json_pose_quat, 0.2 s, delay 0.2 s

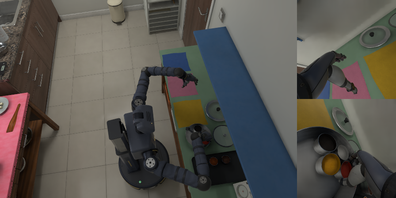R 516 -108 822, 11 -23 -97, 91 42 0, 38, tips 16 10 125, 15 81 125, 6 45 63, -10 43 56, -22 41 51. L 530 340 953, 0 0 -100, -100 0 0, 96, tips 15 12 123, 21 -106 124, 4 -106 125, -13 -107 122, -28 -104 102. Base. Camera 52 -527 2378, 7 50 -86, 97 -23 -6
{"right": {"position": [0.516, -0.108, 0.822], "rotation": [0.108, 0.533, 0.836, -0.070], "gripper": 0.038, "thumb": [0.016, 0.010, 0.125], "index": [0.015, 0.081, 0.125], "middle": [0.006, 0.045, 0.063], "ring": [-0.010, 0.043, 0.056], "little": [-0.022, 0.041, 0.051]}, "left": {"position": [0.530, 0.340, 0.953], "rotation": [0.000, 0.707, -0.707, 0.000], "gripper": 0.096, "thumb": [0.015, 0.012, 0.123], "index": [0.021, -0.106, 0.124], "middle": [0.004, -0.106, 0.125], "ring": [-0.013, -0.107, 0.122], "little": [-0.028, -0.104, 0.102]}, "base": [0.000, 0.000, 0.000]}

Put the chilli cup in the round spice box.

{"right": {"position": [0.516, -0.108, 0.821], "index": [0.015, 0.082, 0.126], "ring": [-0.010, 0.042, 0.056], "little": [-0.021, 0.041, 0.051]}}
